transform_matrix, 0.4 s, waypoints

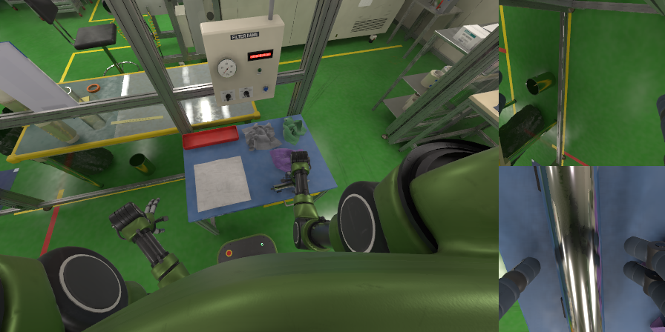R 399 -336 829, 16 0 -99, 99 0 16, 72, tips 0 -45 146, 12 44 147, -12 44 147. L 358 360 933, 50 0 -87, -87 0 -50, 126, tips 0 75 145, 12 -74 147, -12 -74 147. Base. Camera 95 -15 1753, 45 -11 -88, -23 -97 0
right matrix: 0.001 0.987 0.163 0.399 1.000 0.000 -0.003 -0.336 -0.003 0.163 -0.987 0.829; gripper: 0.072; thumb: 0.000 -0.045 0.146; index: 0.012 0.044 0.147; middle: -0.012 0.044 0.147
left matrix: -0.003 -0.865 0.501 0.358 -1.000 0.004 0.001 0.360 -0.003 -0.501 -0.865 0.933; gripper: 0.126; thumb: 0.000 0.075 0.145; index: 0.012 -0.074 0.147; middle: -0.012 -0.074 0.147
base: 0.000 0.000 0.000

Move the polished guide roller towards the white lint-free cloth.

right matrix: 0.001 0.991 0.137 0.399 1.000 -0.002 0.004 -0.336 0.004 0.137 -0.991 0.824
left matrix: -0.003 -0.865 0.502 0.358 -1.000 0.004 0.001 0.360 -0.003 -0.502 -0.865 0.933
